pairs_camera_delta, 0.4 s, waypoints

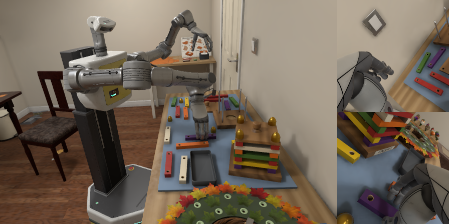R 161 102 1001, 8 90 42, 0 42 -91, 31, tips 15 27 134, 25 74 135, 6 74 135, -11 74 131. L 216 -416 1439, 8 91 42, -88 -13 46, 104, tips 9 10 133, 25 -112 135, 7 -113 135, -11 -113 131. Base. Camera 558, -8 -91 -42

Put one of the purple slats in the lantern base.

R: position x=+1 y=+10 z=+5 rotation rx=+0.0 ry=+0.1 rz=-0.1 grip=-14 thumb thumb_x=+1 thumb_y=+6 thumb_z=+0 index index_x=+0 index_y=-7 index_z=+0 middle middle_x=+0 middle_y=-9 middle_z=+0 ring ring_x=+0 ring_y=-9 ring_z=+0 | L: position x=+0 y=+0 z=+0 rotation rx=+0.0 ry=+0.0 rz=-0.1 | base forward=+0 left=+0 turn_left=+0.0
